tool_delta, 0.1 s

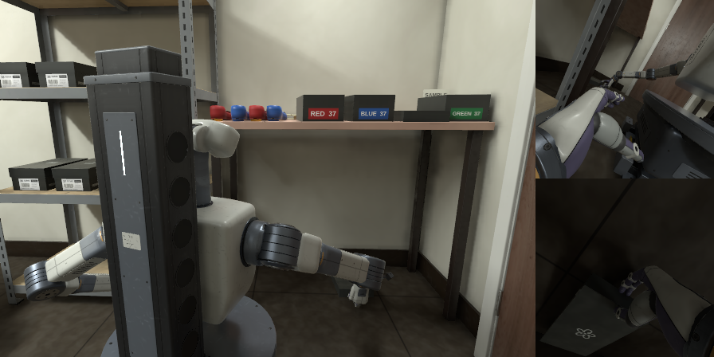R 404 801 1242, -2 44 90, -4 90 -44, 29, tips 16 25 124, 24 68 125, 6 71 125, -10 43 56, -22 41 51. L -385 659 1004, 63 24 -74, -77 34 -54, 96, tips 15 12 123, 21 -106 124, 4 -106 125, -13 -107 122, -28 -104 102. Base. Camera 854, 0 21 98, 100 0 0

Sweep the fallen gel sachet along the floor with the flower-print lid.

R510514469500495497485t504539483i497481494m499473485r500500500l501500500 B500500500
